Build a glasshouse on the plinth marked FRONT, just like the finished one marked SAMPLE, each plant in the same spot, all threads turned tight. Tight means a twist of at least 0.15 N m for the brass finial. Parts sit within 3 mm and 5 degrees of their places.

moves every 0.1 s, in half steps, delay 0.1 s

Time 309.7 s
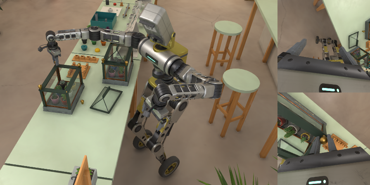C542 R366783644500600500444500583023e436730661 L521738470485597521443474578110e593704488

R500500500502610501500
R500500500500610500500
R500500500500610500500
R500500500500610500500
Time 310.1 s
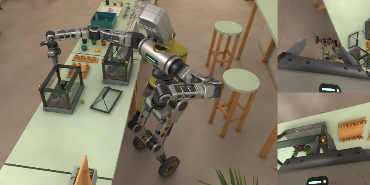C542 R366783644500600500524500597023e436729661 L521738469485597521443474578110e593704488

R500500500500610500500
R500500500500610500500
R500500500500610500500
R500500500500610500500
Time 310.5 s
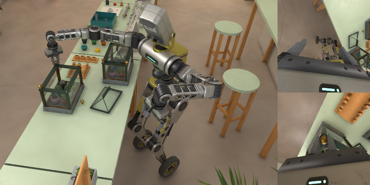C542 R366783644500600500587500549024e436729661 L521738469485597521443474578110e593704488

R500500500500612500500
R500500500500610500500
R499500502500598500500
R501500503500582500500
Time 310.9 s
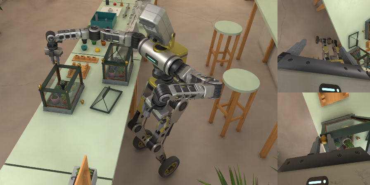C542 R365783644500600500596500471023e436729661 L521738469485597521443474578110e593704488

R501500503500564500500
R502500501500552500500
R500500500500540500500
R502500501500528500500
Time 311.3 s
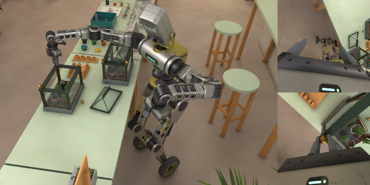C542 R365783644499600500574500432023e436729661 L521738469485597521443474578110e593704488

R502500501500516500500
hold
hold
R500500500500500500510
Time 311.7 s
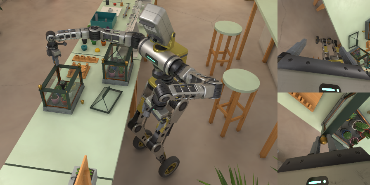C542 R365783644499600500567500426023e436729661 L521738469485597521443474578110e593704488

hold
hold
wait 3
R500490500
R500476500
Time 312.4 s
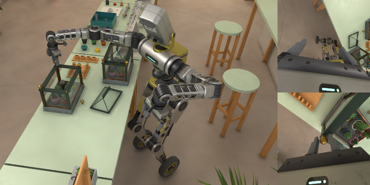C542 R365783644499600500567500426033e436729661 L521738469485597521443474578110e593704488

R503454499
R507436499501496498500
R524434495504484497500
R544442491506468494512
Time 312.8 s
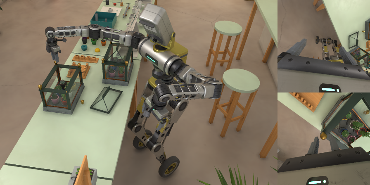C542 R366774644500600500568500426033e436725661 L521738470485597521443474578110e593704488

R567466492509450492500e522482558
R582488489514436492500
R593502486518424492500
R596510485521412491500
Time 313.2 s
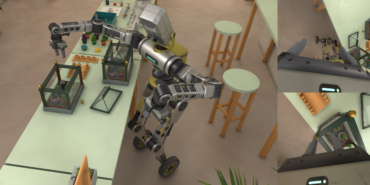C542 R379765642503600508589501454045e440722672 L521738470485597521443474578110e593704488

R587512480524404495500
R574512475525402500500
R560514463523404504500
R550518448521404507500e503498504
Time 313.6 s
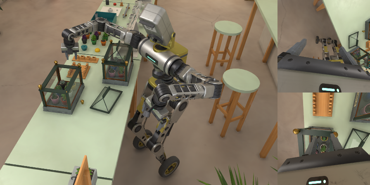C542 R398767638492596525597502523045e445724681 L521738470485597521443474578110e593704488

R542526434519406511500e497496494
R537536422517408514500e491500483
R535552414513418514500
R533566413508428514500
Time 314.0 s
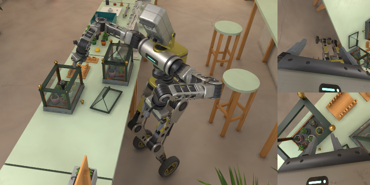C542 R408773624465590525558500581045e444723680 L521738469485597521443474578110e593704488

R530580423504440514500
R527592432501452510500
R523602444500464509500
R520608452499470506500e482536455
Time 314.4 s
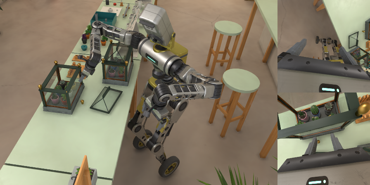C542 R414790607448585509515499599045e440728673 L521738470485597521443474578110e592704488

R519604458499474506500e485534453
R516590463499478506500
R513568473498484503500
R507544483499490502500
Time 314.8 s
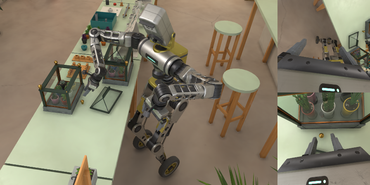C542 R419812597443582497494499600045e436736662 L521738469485597521443474578110e592704488

R502522492
hold
R500500500
hold
